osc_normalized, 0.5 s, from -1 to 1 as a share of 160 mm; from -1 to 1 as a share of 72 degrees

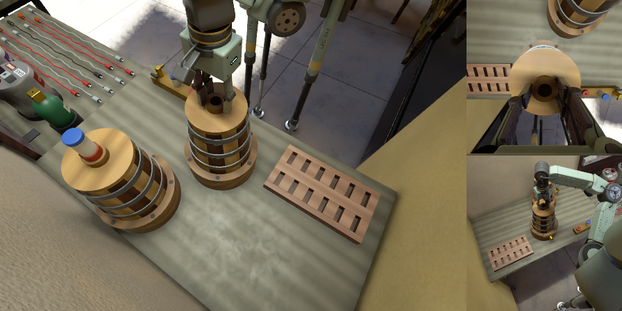R 640 -18 283, 0 -2 -100, -17 -98 2, 43. Base. Camera 914 148 652, -41 -19 -89, -41 91 -1

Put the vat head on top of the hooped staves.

[-0.003, -0.003, -0.042, 0.010, -0.002, 0.000, 0.43, 0.000, 0.000, 0.000]
